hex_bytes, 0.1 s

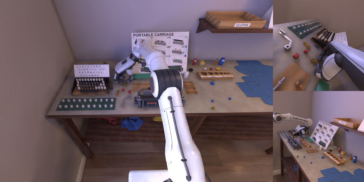R -89 627 707, 0 100 0, -99 0 -17, 0, tips 24 51 154, 26 81 156, 9 61 93, -14 58 82, -31 58 74. Base. Camera 628, 0 71 71, 100 0 0

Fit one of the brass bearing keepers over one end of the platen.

8007FE705800800800FFF800800800800800800800800800800800800800800800800800800
